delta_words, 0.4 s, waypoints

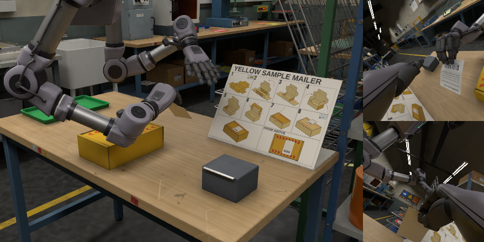R -39 350 1183, 37 49 79, 30 -87 40, 0, tips 15 41 123, 21 51 125, 5 52 125, -11 50 121, -28 48 110. L 44 321 1291, 3 100 -8, -39 9 92, 29, tips 55 -104 74, 30 -143 97, 5 -153 102, -20 -144 98, -44 -122 86. Base. Camera 1342, 0 33 94, 100 0 0

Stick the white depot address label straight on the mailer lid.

R away 1 tipnear 1 open 1t502512496i499492497m500494497r500500500l499501499 L away 1 tipaway 0 close 1t500500500i500501501m500500501r500501501l500500500 B496513452
